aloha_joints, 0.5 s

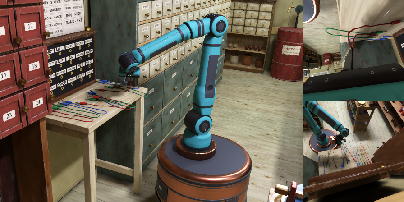R joints -49 -9 122 -43 95 125, 435 197 117, 28 -72 -64, 93 36 0, 1. Camera -354 1794 678, 35 -86 -36, -92 -39 4
[-0.853, -0.159, 2.133, -0.756, 1.650, 2.189, 0.01]

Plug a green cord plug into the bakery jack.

[-0.960, -0.157, 2.313, -0.690, 1.571, 2.379, 0.15]
